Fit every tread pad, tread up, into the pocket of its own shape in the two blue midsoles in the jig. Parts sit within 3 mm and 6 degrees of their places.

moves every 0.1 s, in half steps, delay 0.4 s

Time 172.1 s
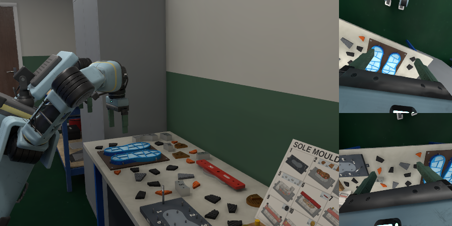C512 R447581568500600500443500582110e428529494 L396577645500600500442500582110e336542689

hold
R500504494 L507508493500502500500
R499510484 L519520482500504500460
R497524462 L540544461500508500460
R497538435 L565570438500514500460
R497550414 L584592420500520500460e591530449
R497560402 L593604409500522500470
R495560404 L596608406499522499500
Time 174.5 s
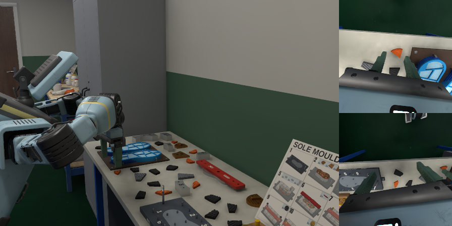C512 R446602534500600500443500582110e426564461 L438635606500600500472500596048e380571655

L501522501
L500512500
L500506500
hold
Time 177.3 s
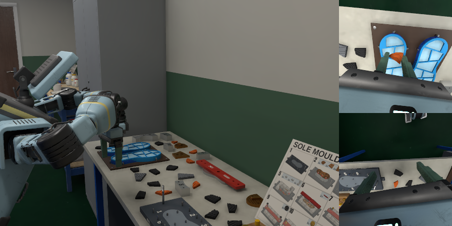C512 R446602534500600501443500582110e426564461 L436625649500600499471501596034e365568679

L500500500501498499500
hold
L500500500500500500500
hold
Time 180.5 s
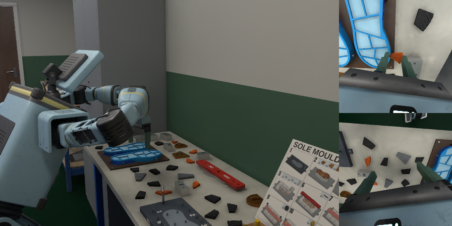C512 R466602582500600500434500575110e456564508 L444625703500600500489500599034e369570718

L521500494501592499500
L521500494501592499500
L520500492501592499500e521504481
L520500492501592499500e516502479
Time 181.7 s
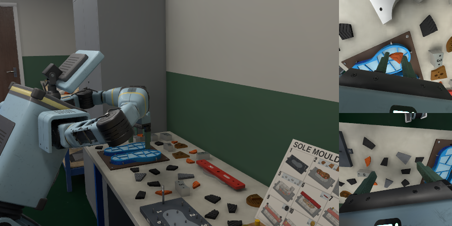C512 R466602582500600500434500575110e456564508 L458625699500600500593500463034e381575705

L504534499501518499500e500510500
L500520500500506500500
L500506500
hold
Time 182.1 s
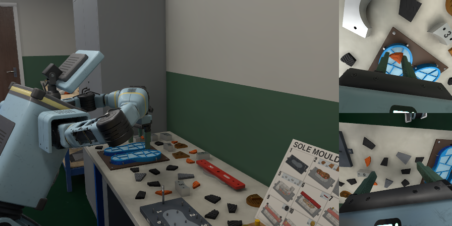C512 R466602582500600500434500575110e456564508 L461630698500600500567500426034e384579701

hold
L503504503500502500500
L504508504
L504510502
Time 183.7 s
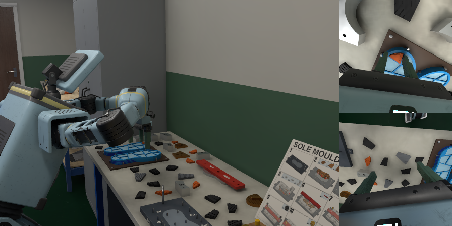C512 R466602582500600500434500575110e456564508 L462636698500600500564500423041e385581700

L500482500
L494464500500498500540
L477452502500492500540
L457450504500484500540
L433464504500474500540
L415486505499468501532e429478579
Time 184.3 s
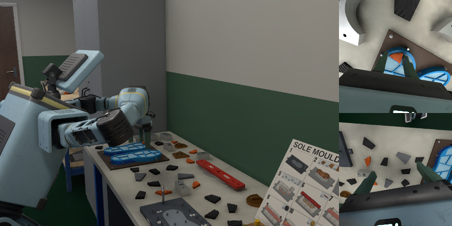C512 R466602582500600500434500575110e456564508 L462634698500600500564500423042e384579701

L399498506499464501500
L386500507499458501500
L379500508499454501500
L378500506499454501500e403494560
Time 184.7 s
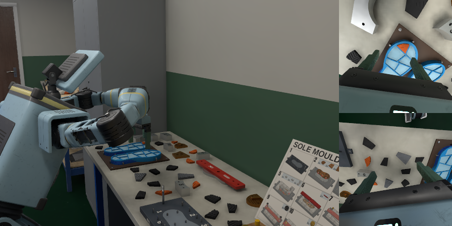C512 R466602582500600501434500575110e456564508 L453625698500600501573500431092e377575710

L381502506499456501500e402488550
L384504507499456501500
L398516504500462503500
L418536505500470503500
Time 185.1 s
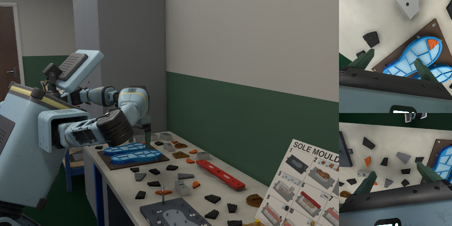C512 R466602582500600501434500575110e456564507 L426625700500600500592500460110e352572730

L446544503499480501500
L474540502499490501500
L492524500
hold
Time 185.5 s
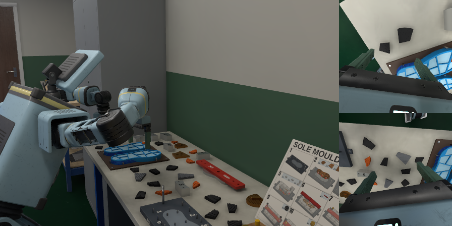C512 R466602582500600501434500575110e456564507 L405626700500600500599500487110e337572736

L500502500
hold
L500500500500500500460
L500500500500500500460
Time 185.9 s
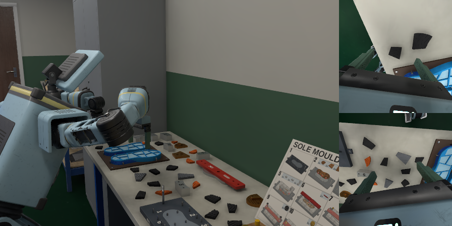C512 R466602582500600501434500575110e456564508 L397634701500600500600500496110e330576738

L500500500500500500460
L500500500500500500462
hold
L500504500
L500512500
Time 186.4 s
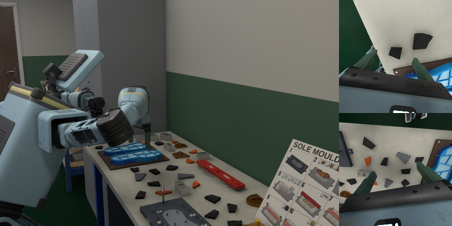C512 R466602582500600500434500575110e456564508 L397634701500600500600500496088e330576739

L500520500500502500500
L500526500
L500530500
L500528500e503510500
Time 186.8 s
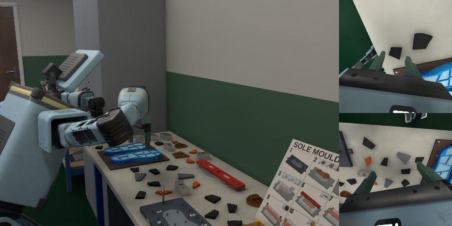C512 R466602582500600500434500575110e456564508 L397635701500600500600500496050e330576739

L500520500e504504499
L500512500e500500500
L500506500e500502500
hold
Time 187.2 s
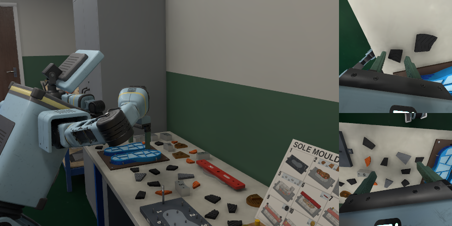C512 R466602582500600500434500575110e456564508 L397640701500600500600500495050e331579739

hold
L500498500500500500483
L500500500
hold
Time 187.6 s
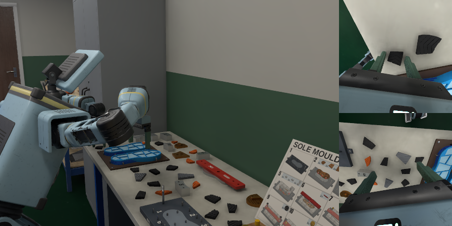C512 R466602582500600500434500575110e456564508 L397643701500600500600500495050e331580739

L500500500500500500493
hold
hold
L501478499
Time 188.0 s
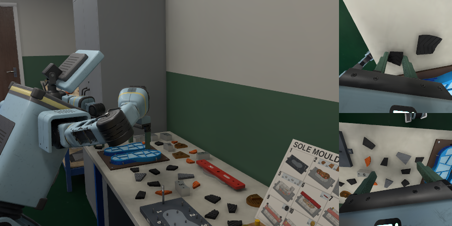C512 R466602582500600500434500575110e456564508 L397643701500600500600500495037e331580739

L504454496500506500500
L519426485500522500500
L535408470500540500500
L554406453500560500500e566452472
L568422441500576500500e582458462
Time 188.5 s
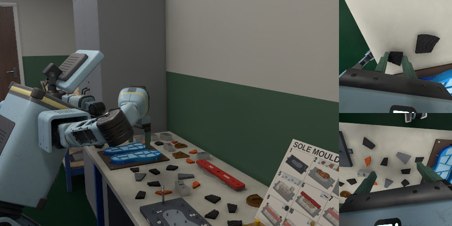C512 R466602582500600500434500575110e456564508 L397638700500600500600500494036e331578739

L575458437500584500500e588476457
L575498437500584500500
L567542443500574497500
L553568454500560497500
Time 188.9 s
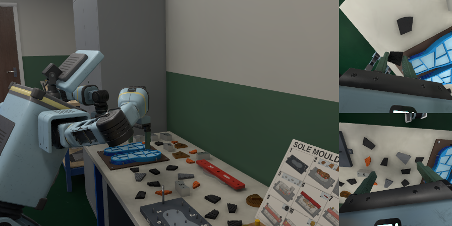C512 R466602582500600500434500575110e456564508 L408620691499600500588500453036e344568733

L532566473499538499500
L516550488499518499500
L504526496
hold
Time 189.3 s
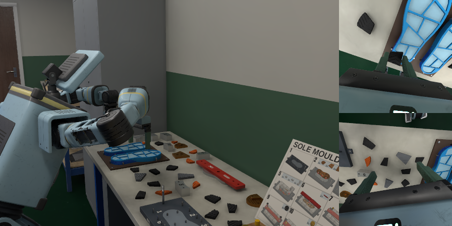C512 R467602582500600500434500575110e456564508 L422624680499600500554500416036e358570726

L500500500
hold
L500502500
L499506501
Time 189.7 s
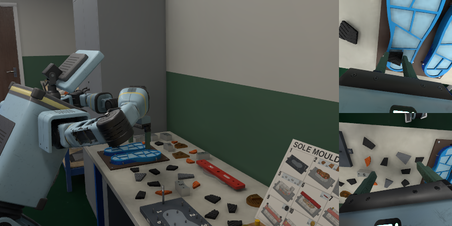C512 R466602582500600500434500575110e456564508 L425632677500600500543500410036e363577724

L499512501
L500512500
L500508500
L500506500e500496500
L500506500
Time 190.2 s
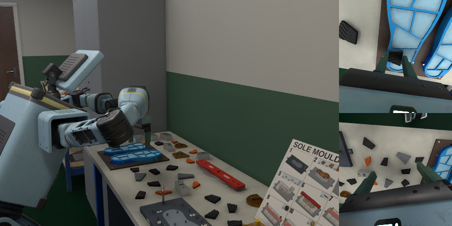C512 R466602582500600500434500575110e456564508 L425633678500600500543500410036e363577724

L500504500
L500504500
L500504500
L500504500500500500510
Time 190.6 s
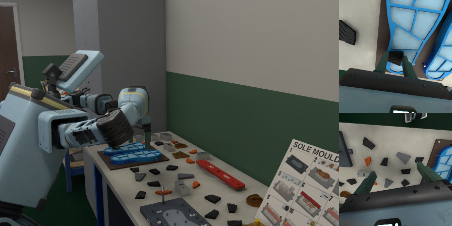C512 R466603582500600500434500575110e456564508 L425635678500600500543500410036e363578724

L500502500500500500507
hold
hold
hold
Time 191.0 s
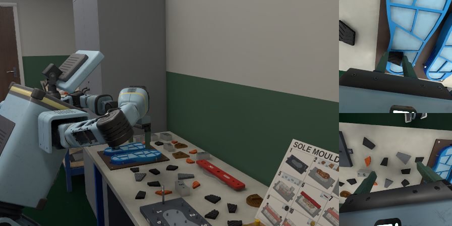C512 R466602582500600501434500575110e456564508 L425636678500600500543500410040e363578724

hold
L499482501
L493466504
L474462513
L452466525
L423468538e430478542
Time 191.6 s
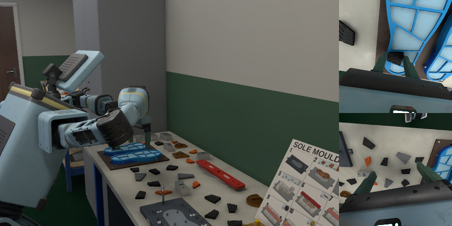C512 R466602582500600500434500575110e456564508 L425636678500600500543500410043e363578724

L400470548e402480550
L389470556e386484548
L384472557501500501500
L384470557
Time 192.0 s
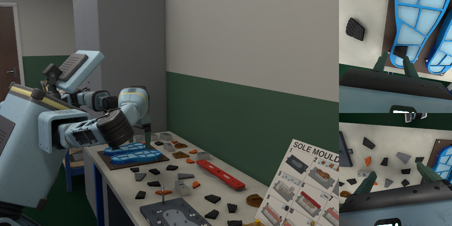C512 R467602582500600501434500575110e456564508 L419629680500600500543500410043e358575727

L384470557
L392472554
L406476546e385502500
L432482533e414500495
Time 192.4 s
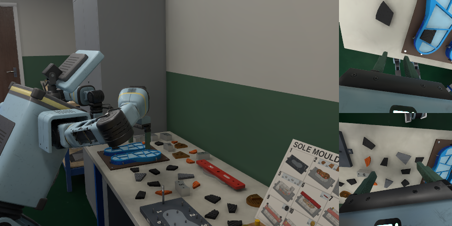C512 R466602582500600501434500575110e456564508 L393622693500600500543500410043e327572739

L458488519
L484496509
L497500503
hold
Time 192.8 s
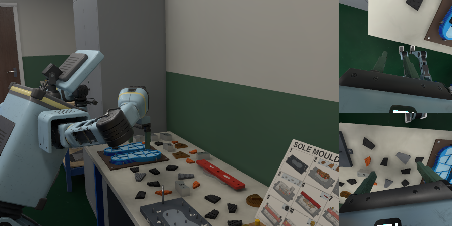C512 R466602582500600501434500575110e456564508 L371616703501600500543500410043e302573739

hold
hold
hold
R501500499
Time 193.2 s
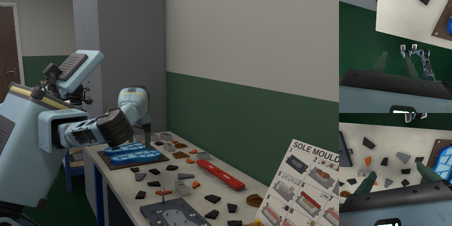C512 R466602582500600500434500575110e456564508 L367615705500600500543500410043e300573739

R502500496499502499500
R503498492499504499500e494496497
R505498490499506499500e492494494
R505498487497508497500e492494494
R505498485497508497500e490496493
R506498483497508497500e489496491
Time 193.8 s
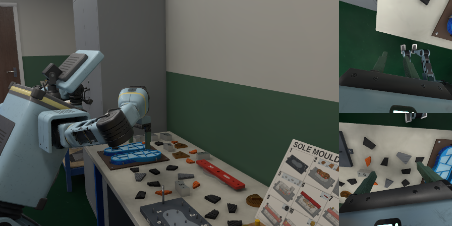C512 R467602582501600500434500576110e456564507 L367615705500600500543500410043e300573739

R506496480497510497500e486496488
R506496480497512497500e486496488
R507498478496512496500e485496487
R507498475496514496500e484498485
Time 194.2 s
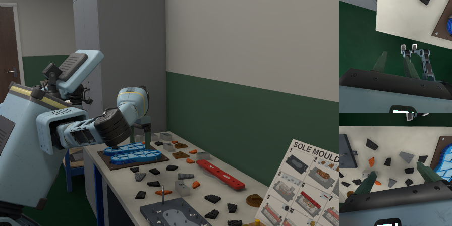C512 R468602579502600498439503579110e453563505 L367615705500600500543500410043e300573739

R507498472497514497500e481498485
R507498472499516499500e479498484
R505500471497516497500
R504502469497516497500
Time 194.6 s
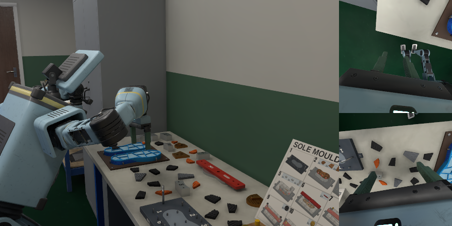C512 R469601575504600496445506584110e451563503 L367615705500600500543500410043e300573739

R504502469500518497500e478512479
R504502469501518499500e480516481
R503504470500516500500e481514482
R500506470500516500500e479512484
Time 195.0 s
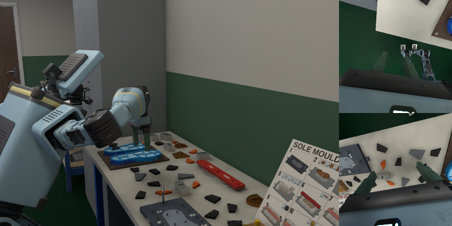C512 R471601568506600494457508590110e445563499 L367615705500600500543500410043e300573739

R501508472500516500500e481516482
R500510473501516501500e484520485
R500510476503514500500e484524485
R498510480503514500500e486522488
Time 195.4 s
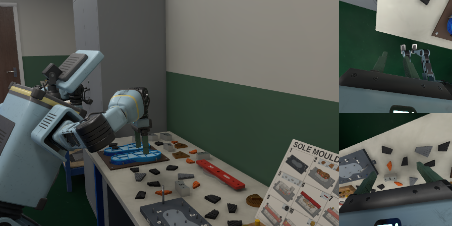C512 R472602562506600494468508594110e442565495 L367615705500600500543500410043e300573739

R497512481503514503500e486520488
R498512483503512503500e489520491
R498512486503510503500e491524490
R496512487503508503500e490520493
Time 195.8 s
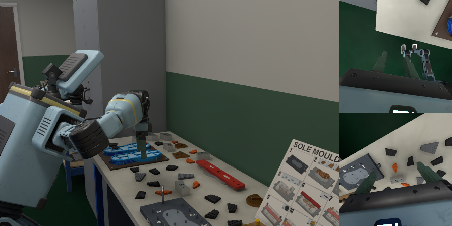C512 R472604556505600495479506598110e438569492 L367615705500600500543500410043e300573739

R496512490504508502500e490522493
R497510494504508502500e495522494
R499508496501506501500e496512496
R499508496501504501500e496508498
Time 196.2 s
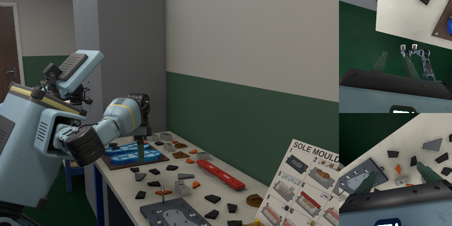C512 R471607553502600497488503599110e435574489 L367615705500600500543500410043e300573739

R499506496501504501500e496508498
Re499508499
R499502499
hold
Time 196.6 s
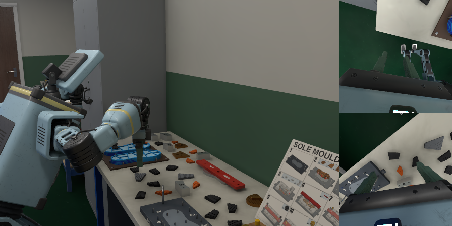C512 R470609551501600499494501600110e433578488 L367615705500600500543500410043e300573739

hold
hold
R500516500
R500540500e481486491
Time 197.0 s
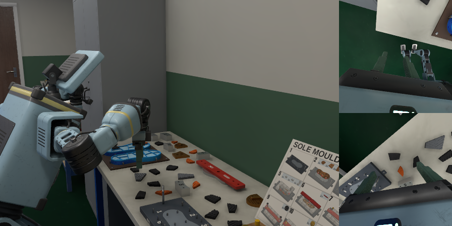C512 R470610550500600500495500600110e433579488 L367615705500600500543500410043e300573739

R500580497
R499606499
R499592499
R499562499
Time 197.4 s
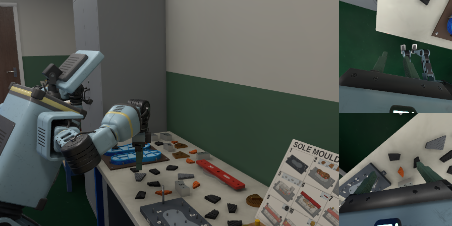C512 R470614550500600500495500600110e431578487 L368615705500600500543500410043e300573739

R499530499
hold
hold
hold
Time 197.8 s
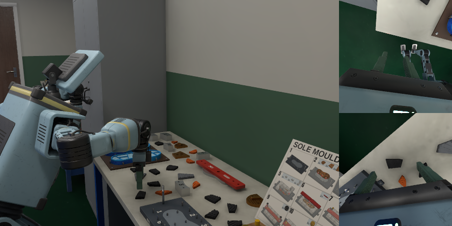C512 R470632550500600500496500600110e428576486 L368615705500600500543500410043e300573739

R500500500501500501460
R500502500501500501460
R500506500500502500463
R499514499e499506499
R497522500500502500500e497504497
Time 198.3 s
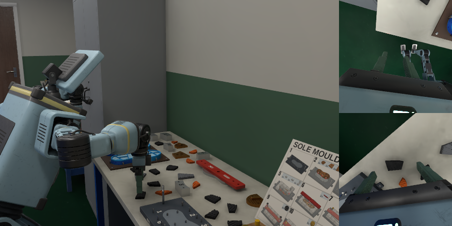C512 R470634550500600500496500600110e428576486 L367615705500600500543500410043e300573739

R499526499e499502499
R499526499
R500524500
R500518500
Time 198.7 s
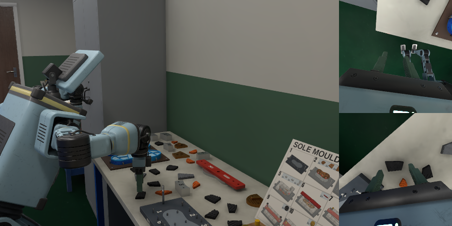C512 R470636550500600500497500600068e428576486 L367615705500600500543500410043e300573739

R500512500
hold
hold
R500500500501500499483
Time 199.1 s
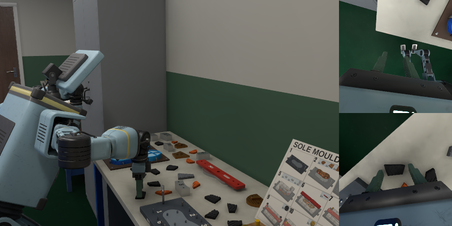C512 R470642550500600500497500600068e428576486 L367615705500600500543500410043e300573739

hold
hold
R500500500500500500493
hold
